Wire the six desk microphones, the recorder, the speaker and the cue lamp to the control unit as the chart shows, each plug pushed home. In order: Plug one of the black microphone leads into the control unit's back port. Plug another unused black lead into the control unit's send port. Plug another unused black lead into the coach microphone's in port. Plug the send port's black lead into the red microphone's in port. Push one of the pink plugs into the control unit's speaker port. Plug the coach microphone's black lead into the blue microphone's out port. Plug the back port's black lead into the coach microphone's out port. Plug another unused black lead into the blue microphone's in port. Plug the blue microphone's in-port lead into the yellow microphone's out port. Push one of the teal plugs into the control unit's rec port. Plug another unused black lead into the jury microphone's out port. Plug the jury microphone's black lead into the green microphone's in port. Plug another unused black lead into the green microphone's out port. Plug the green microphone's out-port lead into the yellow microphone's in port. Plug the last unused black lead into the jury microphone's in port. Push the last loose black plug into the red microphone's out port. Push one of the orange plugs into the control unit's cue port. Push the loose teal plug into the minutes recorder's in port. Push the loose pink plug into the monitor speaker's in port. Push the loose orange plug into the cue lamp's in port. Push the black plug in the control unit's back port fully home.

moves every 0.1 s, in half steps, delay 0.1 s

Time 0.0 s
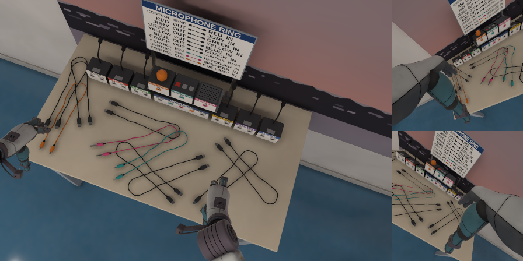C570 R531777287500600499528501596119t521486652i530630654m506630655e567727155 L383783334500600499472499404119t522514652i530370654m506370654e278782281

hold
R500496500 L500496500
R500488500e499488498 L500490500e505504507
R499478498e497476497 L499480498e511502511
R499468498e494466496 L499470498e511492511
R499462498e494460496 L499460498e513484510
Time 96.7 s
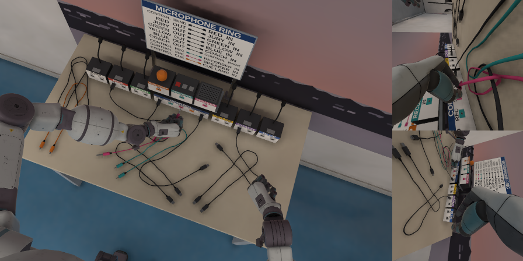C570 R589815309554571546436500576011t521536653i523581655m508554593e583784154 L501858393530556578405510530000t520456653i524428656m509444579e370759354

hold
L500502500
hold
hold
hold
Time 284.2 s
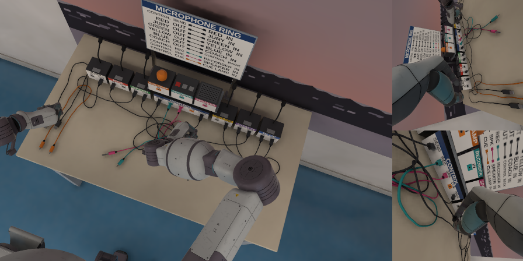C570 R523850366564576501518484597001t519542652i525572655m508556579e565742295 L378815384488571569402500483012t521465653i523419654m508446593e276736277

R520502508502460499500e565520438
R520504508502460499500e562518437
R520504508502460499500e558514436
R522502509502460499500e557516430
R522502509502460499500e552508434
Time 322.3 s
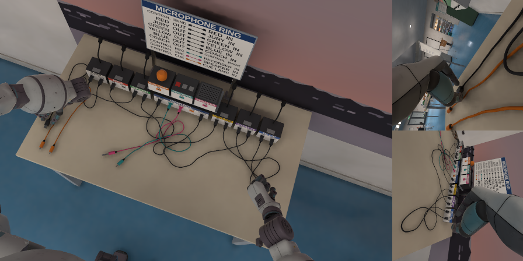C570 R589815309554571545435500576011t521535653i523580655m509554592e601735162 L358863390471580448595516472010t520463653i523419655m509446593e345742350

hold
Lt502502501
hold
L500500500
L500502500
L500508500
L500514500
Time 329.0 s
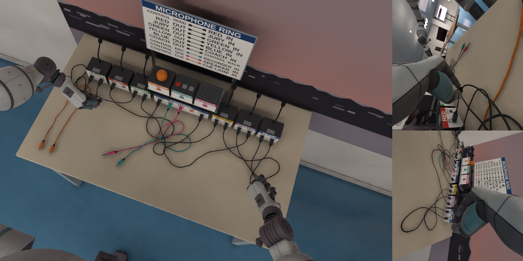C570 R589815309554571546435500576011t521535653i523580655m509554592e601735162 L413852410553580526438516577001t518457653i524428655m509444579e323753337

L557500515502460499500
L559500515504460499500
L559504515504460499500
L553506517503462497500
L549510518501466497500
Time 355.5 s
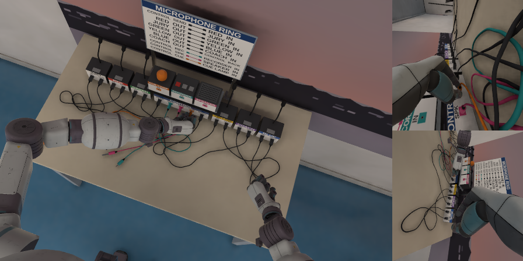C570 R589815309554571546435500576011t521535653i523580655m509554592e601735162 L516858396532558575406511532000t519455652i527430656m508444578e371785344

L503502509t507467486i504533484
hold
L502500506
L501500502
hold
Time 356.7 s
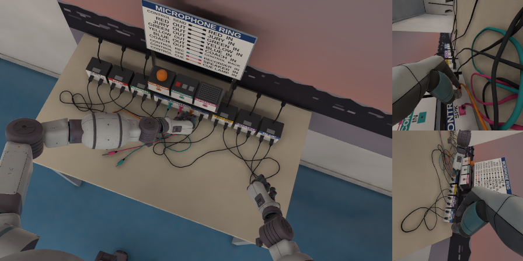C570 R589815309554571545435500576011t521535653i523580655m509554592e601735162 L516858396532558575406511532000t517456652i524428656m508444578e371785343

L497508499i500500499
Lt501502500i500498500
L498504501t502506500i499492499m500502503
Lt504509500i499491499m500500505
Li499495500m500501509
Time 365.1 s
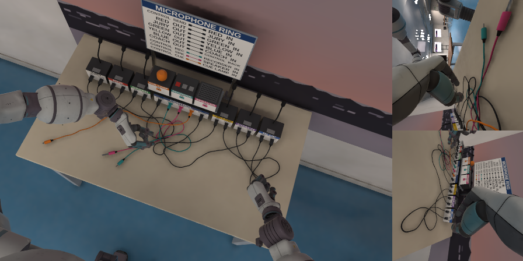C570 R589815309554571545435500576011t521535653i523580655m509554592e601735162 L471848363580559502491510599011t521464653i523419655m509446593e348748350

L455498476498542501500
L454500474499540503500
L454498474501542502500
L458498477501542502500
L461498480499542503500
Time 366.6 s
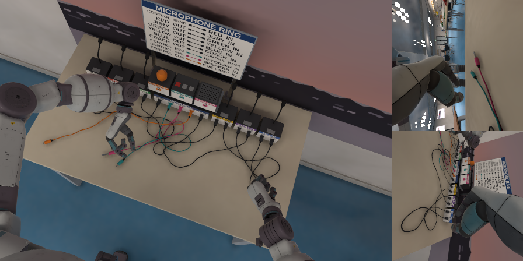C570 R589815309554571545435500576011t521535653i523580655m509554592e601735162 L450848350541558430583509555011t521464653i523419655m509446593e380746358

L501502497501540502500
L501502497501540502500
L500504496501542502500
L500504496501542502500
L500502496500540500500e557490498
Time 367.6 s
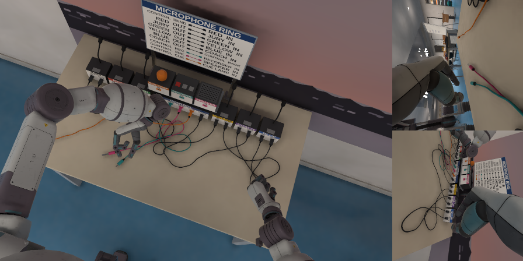C570 R589815309554571545435500576011t521535653i523580655m509554592e601735162 L447849348484558420599509487011t521464653i523419655m509446593e406743357

L501504491500542500500
L501502491500540500500
L499504492501538502500
L497512491501538502500
L493522488500538500500e534494494
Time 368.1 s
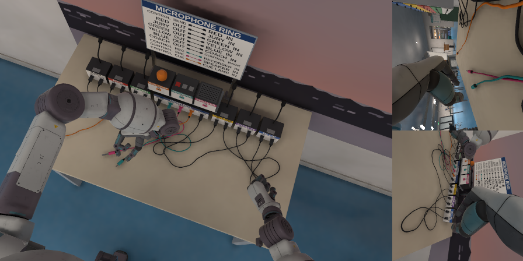C570 R589815309554571545435500576011t521535653i523580655m509554592e601735162 L446850346457557430588510453011t521464653i523419655m509446593e415741356

L493532486500536500500
L493536488500530500500
L492532490502522499500
L493518494502512499500
L497508497
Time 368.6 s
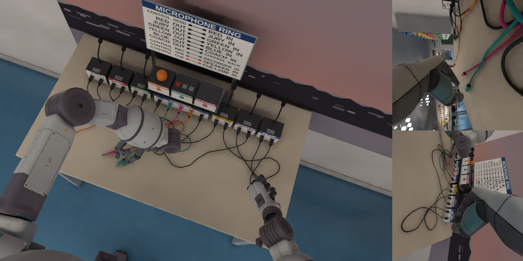C570 R589815309554571545435500576011t521535653i523580655m509554592e601735162 L443858344440557444573509432011t521464653i523419655m509446593e420743355

hold
L500502500500500500500
hold
hold
hold
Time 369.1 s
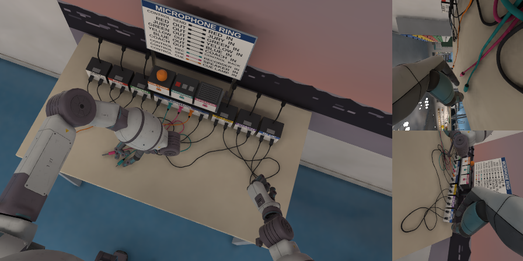C570 R589815309554571545435500576011t521535653i523580655m509554592e601735162 L443858344440557444572509431011t521464653i523419655m509446593e420743354

L500502500
L498506501
L498508501500498500500
L499510503
L499510503
L498512501
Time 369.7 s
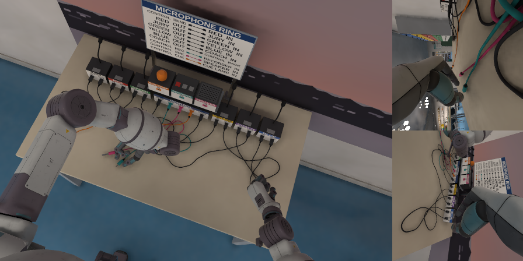C570 R589815309554571545435500576011t521535653i523580655m509554592e601735162 L442860344440557444573509432011t521464653i523419655m509446593e420745354

L500510500
L500510500
L500510500
L500510500
L500508500
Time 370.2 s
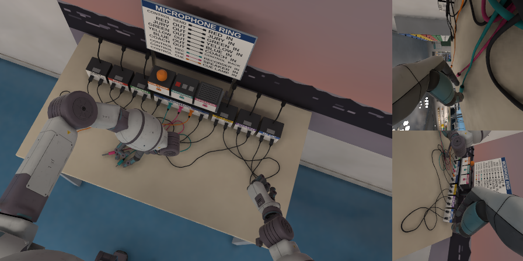C570 R589815309554571545435500576011t521535653i523580655m509554592e601735162 L442863344440557444573509432011t521464653i523419655m509446593e421747354

L500506500
L500506500
hold
L500506500t501500500
Lt502500500
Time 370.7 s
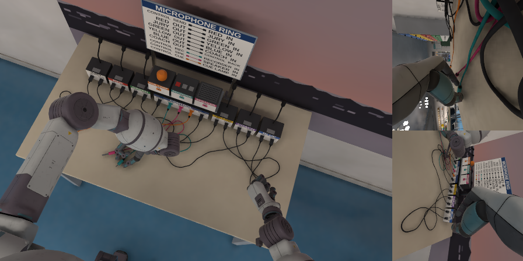C570 R589815309554571545435500576011t521535653i523580655m509554592e601735162 L442864344440557444573509432011t520464653i523419655m509446593e421748353

L500500500
Lt504501500
Lt504501500
hold
L500500500
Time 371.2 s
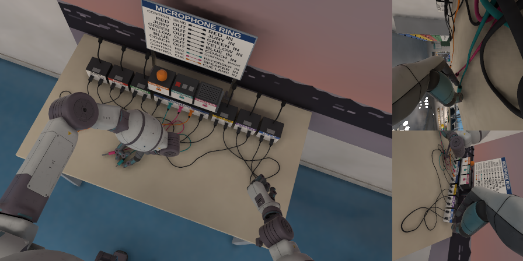C570 R589815309554571545435500576011t521535653i523580655m509554592e601735162 L442864344440557444573509432011t520464653i523419655m509446593e421748353

Lt504500501
hold
L500506500
L500510500t504501500
L500510500t505501500
hold
Lt508502501
Lt509502501
Lt506500501i500503500
Lt504496501i501506500
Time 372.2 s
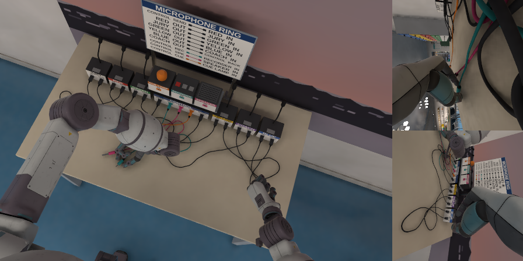C570 R589815309554571545435500576011t521535653i523580655m509554592e601735162 L443865344440557443573509432010t518463653i523420655m509446593e421748353

Li501506500
Lt503494500i501507500
Lt503493499i501508499
Lt503493500i501510499
Lt503495500i501510499
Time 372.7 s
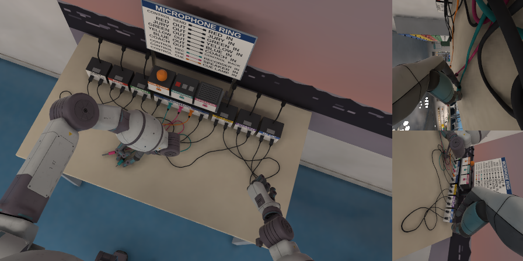C570 R589815309554571545435500576011t521535653i523580655m509554592e601735162 L443865345440557444573510432003t519458653i523424656m509446593e422748353

Lt503495500i502511499
Lt503497499i502509497
Lt503494498i502511496m500500498
Lt503490497i502515495m500501496
hold
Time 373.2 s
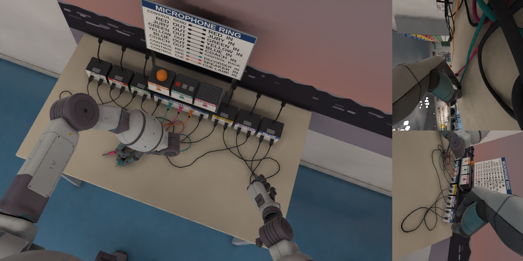C570 R589815309554571545435500576011t521535653i523580655m509554592e601735162 L442864345440557444573510432000t519455653i524426656m509446592e422748353

Lm500500496
Li503516495m500500496
Lm500500496
Lm500500496
hold
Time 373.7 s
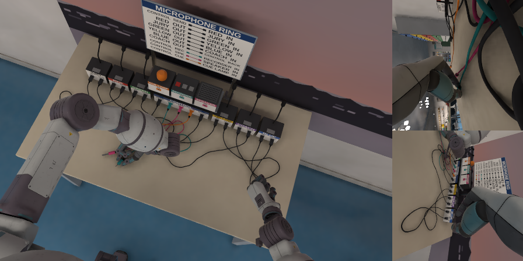C570 R589815309554571546435500576011t521535653i523580655m509554592e601735162 L442864345440557444573510432000t519455653i524426656m509446585e422748353

L499506498499498498500t503489497i503517495m500500496
L499500498499496498500t503484495i504523492
L499492498499494498500t503483495m500499497
L500480500499488498500t503482494i504523492
L499470503499480498500t503484495i503519494m500499498
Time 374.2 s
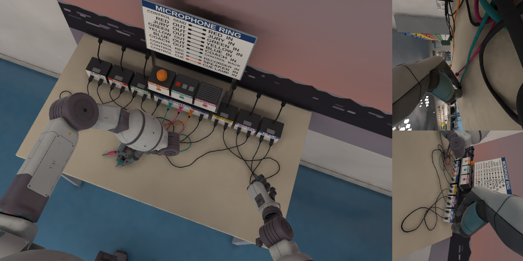C570 R589815309554571545435500576011t521535653i523580655m509554592e601735162 L442863344442557442575510434000t519455653i524428656m509445580e420747354

L498474507500472500500t503486495i503517494m500499499
L499482509500466500500t503487496i502515495m500499499
L499490509497462499500t503488497i502513496
L499492509497460499500t503489497i502510497
L499494509498460501500t503487496i502512496
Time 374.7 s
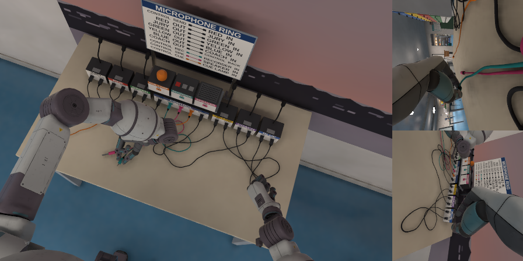C570 R589815309554571546435500576011t521535653i523580655m509554592e601735162 L443858346460557428590509458000t519456653i524429656m509444578e411747356

L499494509498460501500t502488497
L499494509499460498500t502490497i501511496
L498494507499460498500t502488497i502513496e461504504
L498492507500460500500i502512497
L498492505498460501500t502486496i502513496
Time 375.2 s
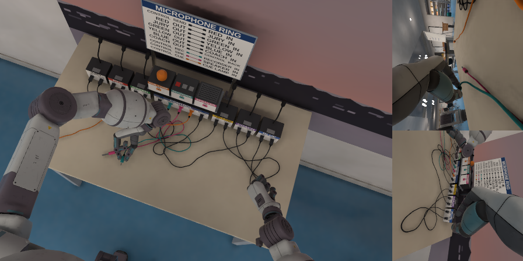C570 R589815309554571546435500576011t521535653i523580655m509554592e601734162 L444856347488557419599509492000t519456654i524428656m509444578e402749357

L498494505497460499500t503485496i502516495
L498494505497460499500t503483495i503518494
L498494507499460498500t503481494i503519493
L498492505499460498500t504480493i504520492e448498502
L498492505500460500500e447496500
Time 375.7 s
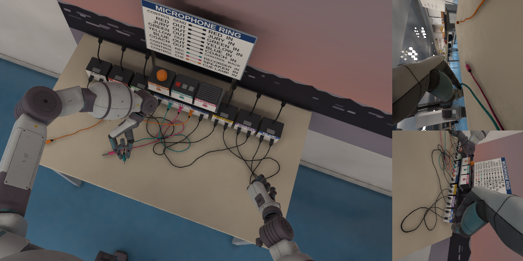C570 R589815309554571546435500576011t521535653i523580655m509554592e601735162 L446854349517557420596509527000t519456654i524429656m509444578e389750357

L500492504500458500500i503520493e442498498
L500492504499458498500t504481494e439500497
L499494503497460499500e437498496
L498494501497460499500
L500494500499460498500
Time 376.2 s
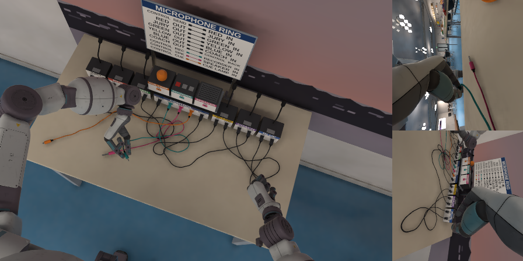C570 R589815309554571545435500576011t521535653i523580655m509554592e601735162 L447852350544557431580510559000t519455653i524429656m509444578e373750357

L501490502499460498500
L501490502499460498500
L503492503499460498500
L508490505499460498500e439492484
L515488512499460498500e448492485
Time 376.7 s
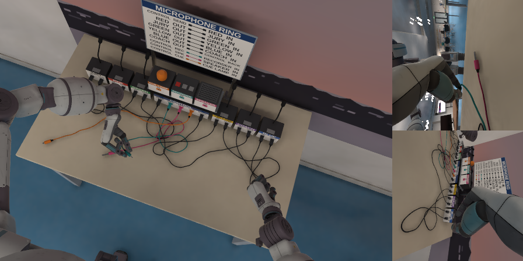C570 R589815309554571546435500576011t521535653i523580655m509554592e601735162 L449850352566557451554510583000t519455653i524429656m509444578e357749353

L523486517499460498500e454494485
L531484521499460498500
L536484523500458500500
L537482525500458500500
L539482524501460497500
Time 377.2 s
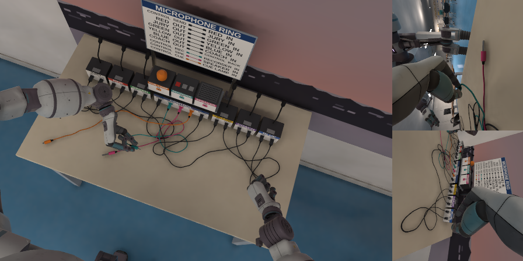C570 R589815309554571546435500576011t521535653i523580655m509554592e601735162 L457846358579557477521510597000t519455653i524429656m509444578e346747350

L539482524501460497500
L539482524501460497500
L539480524499460498500e472494489
L541480523501460497500e478494491
L541480523501460497500
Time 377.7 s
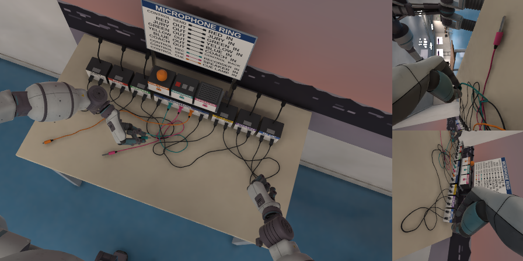C570 R589815309554571546435500576011t521535653i523580655m509554592e601735162 L467841366582557506486511598000t519455653i524429656m509444578e340746347

L541482523502460499500
L542482523500460500500
L542480523501460497500
L542480523501460497500
L542482523502460499500t506481494
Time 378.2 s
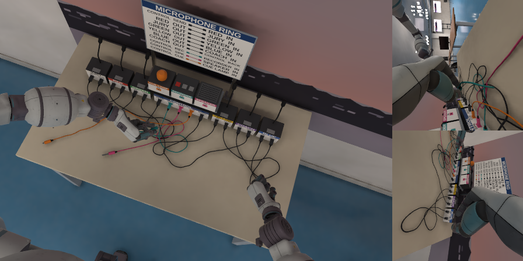C570 R589815309554571546435500576011t521535653i523580655m509554592e601735162 L477837373575557534452510587000t519455653i524429656m509444578e337747346

L545480524502460499500
L547482523501460497500
L547480523501458497500
L547480523502460499500
L546482526502462499500
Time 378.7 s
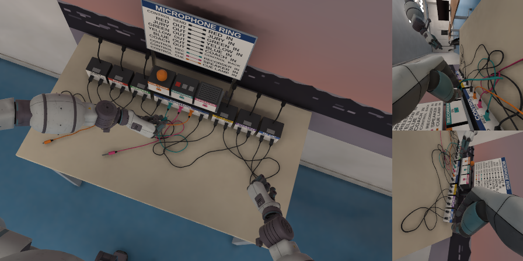C570 R589815309554571545435500576011t521535653i523580655m509554592e601735162 L488832382557557559424511564000t520456653i524429656m509444578e340751346

L545484528502464499500
L541492530502468499500
L540496532502474499500
L536500534502480499500
L531502533502484499500
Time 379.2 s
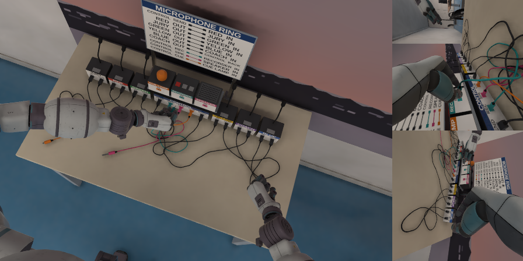C570 R589815309554571545435500576011t521535653i523580655m509554592e601735162 L498830391539558572409510541000t520456653i524429656m509444578e350758349

L523502523502488499500
L516502515502492499500
L509500507502496499500t504483494i503517494
Lt503488496i502512496
Lt503490497i502510497
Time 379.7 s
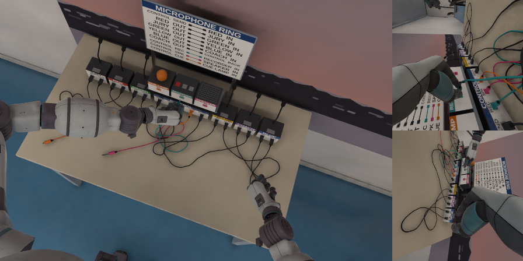C570 R589815309554571545435500576011t521535653i523580655m509554592e601735162 L502830396533557575406510533000t520456653i524429656m509444578e354761349

Lt503489497
hold
L500500500
Lt502488496i501512496
L503502501498498501500t503486496i502514496
L504506505498496501500t503485496
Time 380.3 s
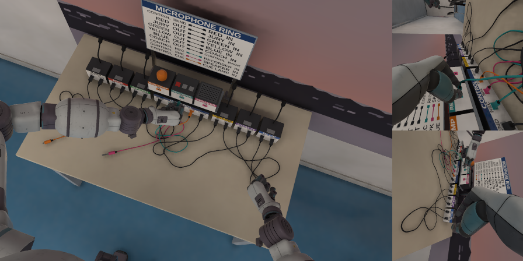C570 R589815309554571545435500576011t521535653i523580655m509554592e601735162 L502830396533557575406510533000t520456653i524428656m509444578e354761349

L506506504498496501500
L503508503i502515495
L503502503
hold
hold
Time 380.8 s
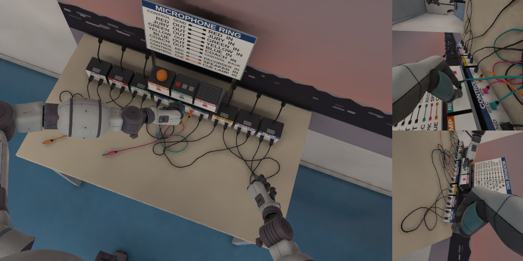C570 R589815309554571545435500576011t521535653i523580655m509554592e601735162 L503832397531558575406510531000t520456654i524428656m509444578e356762350

hold
L501500502
L504500505
L506500511
L506500515
L505500513
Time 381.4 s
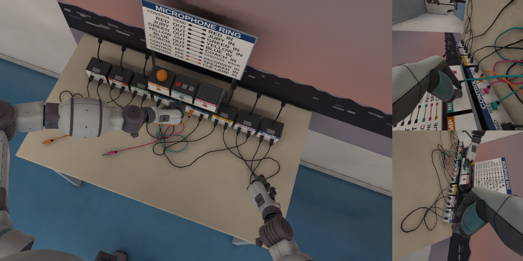C570 R589815309554571545435500576011t521535653i523580655m509554592e601735162 L503832398531558575406510531000t520456654i524428656m509444578e357761350

L503500509
Lt502484495i502515495
L500500506t502482494i503518494
Lt502479492i503521492
Lt503477491i504523491
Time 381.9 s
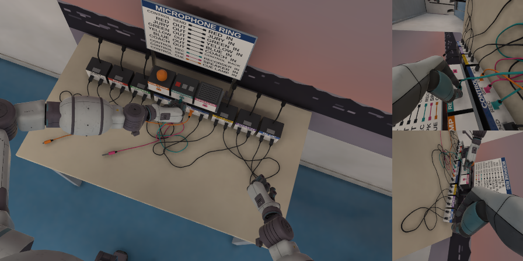C570 R589815309554571546435500576011t521535653i523580655m509554592e601735162 L504831399531558575406510531000t521455653i524429656m509444578e358761350

Lt503471489i505529488
L503502508t504466485i506534484
L504502511i505535483
L506502517t505466485
L507502519
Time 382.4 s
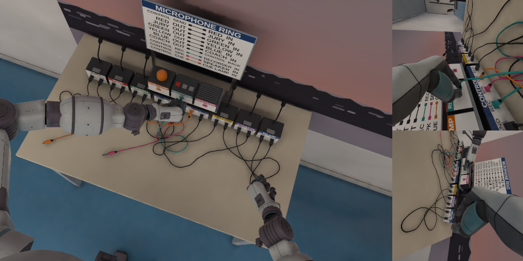C570 R589815309554571546435500576011t521535653i523580655m509554592e601735162 L504832401531558575405510531000t519454653i526429656m509444578e358761351

L508502521
L508504523
hold
Lt506467486i506536482
hold
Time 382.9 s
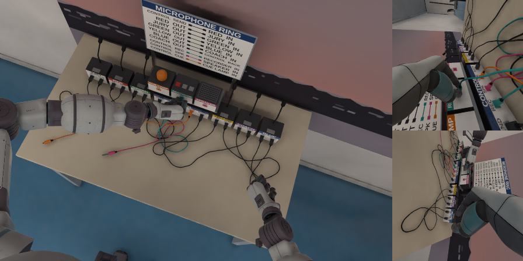C570 R588815309554571546435500576011t521535653i523580655m509554592e601735162 L505832402531558575406510531000t519454653i525429656m509444578e359760351

hold
L503502509t506471489i506532486
L501502504t505474490i505529487
L499502498t505476491i505527489
L498500494t505478492i505525490
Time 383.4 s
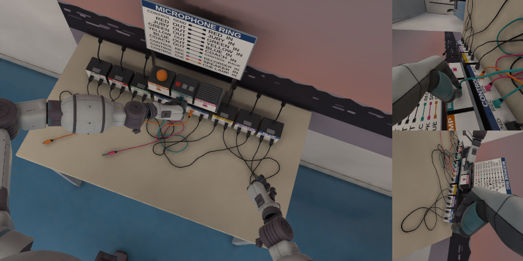C570 R589815309554571546435500576011t521535653i523580655m509554592e601735162 L505832402531558575405510531000t518455653i524429656m509444578e359761351

L498500494t505479493i504524491
L500502494500500500500t504482494i499521491
Lt507482494i497522491
Lt510487496i503516494
Lt510485496i503517494
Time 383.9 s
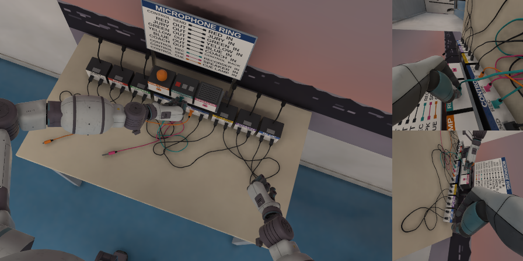C570 R589815309554571545435500576011t521535653i523580655m509554592e601735162 L504832401531558576405510531000t515455653i524430656m509444578e359761351

Lt506490498i502511497
Lt500496499i500503499
Lt498499500i499500500
Lt499500499i500500499
Li500500499
